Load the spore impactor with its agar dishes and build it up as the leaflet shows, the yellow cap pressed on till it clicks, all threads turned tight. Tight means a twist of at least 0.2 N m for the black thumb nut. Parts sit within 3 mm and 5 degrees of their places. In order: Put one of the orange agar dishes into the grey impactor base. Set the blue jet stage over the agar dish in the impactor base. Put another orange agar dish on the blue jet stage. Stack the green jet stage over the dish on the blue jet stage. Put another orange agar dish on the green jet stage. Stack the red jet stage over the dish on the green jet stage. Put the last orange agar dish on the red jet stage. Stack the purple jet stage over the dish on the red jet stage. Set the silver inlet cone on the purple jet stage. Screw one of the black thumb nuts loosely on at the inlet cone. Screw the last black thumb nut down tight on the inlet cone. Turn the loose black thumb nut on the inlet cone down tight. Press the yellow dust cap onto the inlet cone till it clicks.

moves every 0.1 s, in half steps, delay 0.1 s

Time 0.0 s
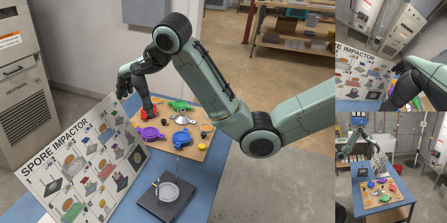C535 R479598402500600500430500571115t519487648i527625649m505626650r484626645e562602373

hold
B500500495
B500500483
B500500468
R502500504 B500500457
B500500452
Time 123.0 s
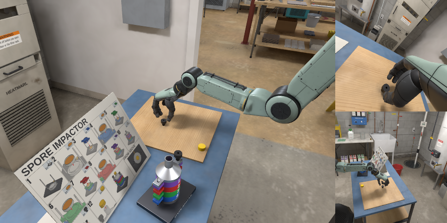C535 R500665479500600500423500564039t519527649i531585650m508585650r487549580e595603412

R498524500
R500528500
R500524500
R500514500
hold
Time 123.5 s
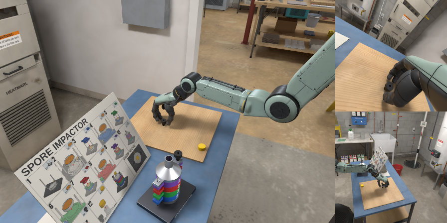C535 R500671479500600500423500564039t519527649i531585650m508585650r487549580e595602412

hold
Rt500502500i500497500m500498500
Rt500506500i500494500m500494500
Rt500509500i500491500m500491500
Rt500511500i500494500m500490500
Rt500504500i500494500m500494500
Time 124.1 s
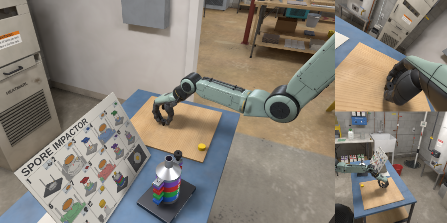C535 R500671479500600500423500564025t519534649i531578650m508578650r487549580e595602412

Rt500499500i500497500m500498500
Rt501507497i499495498m500496497r500500499
Rt502518494i498492497m500492496r500500496
R500498500t502522493i498491497m500491496
R500488498t501516496i499493498m500494498r500500496
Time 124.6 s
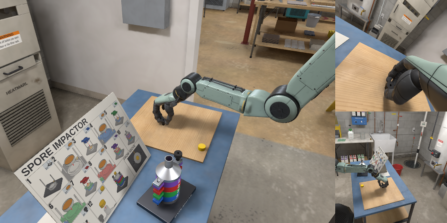C535 R500671479500600500423500564018t520537648i530575650m508575649r487549577e595602412

R501476492i499492498m500493498r500500497
R499468470500498500500i499491497r500500497
R498464445500496500500r500501497
R499458423500494500500t501516495m499492496r500501497
R498452411500494500500t502519494i498490497m499491496r500501497
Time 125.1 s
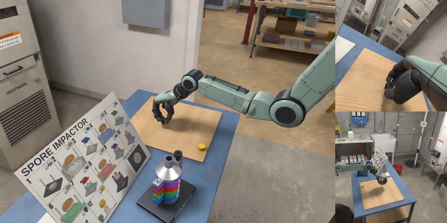C535 R500663471500600500422499563018t520537648i531574650m508575650r487549572e597604409

R499450405500494500500t502522493i498489497m499490496r500501497
R499450403498492498500t502523492i498488496m500490496r500501497
R499450403498492498500t502523492i498487496m500489496r500501498
R497448405498494500500r500501498
R497450403498494500500
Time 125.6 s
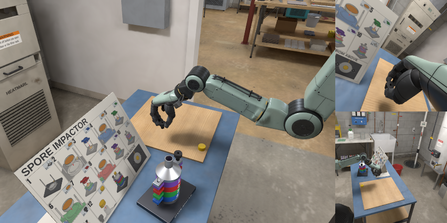C535 R499649445500600501418499557017t520538648i531575650m508574649r486551568e605607399

R497450403498492500500
R499454401498492498500
R497456401498492498500
R495458401498492500500
R495460399498492500500
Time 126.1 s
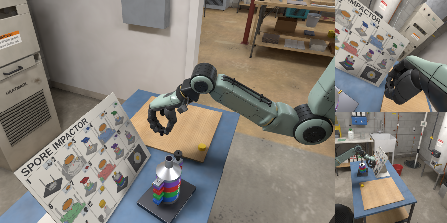C535 R499636418500600501415499552017t520538648i531575650m508574650r486551567e607608393

R498462397498492500500
R498464397498494500500
R498468397498494498500
R496472395498492498500
R496480395498492500500
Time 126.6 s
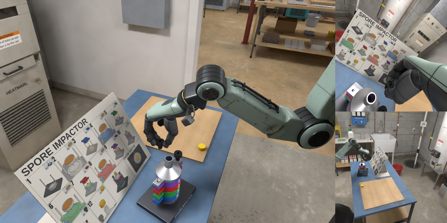C535 R498626390500600501412499547017t520538648i531575650m508574650r486551567e604607389

R497492403498492500500
R498522427
R499550456498496498500
R500550480
R500536496
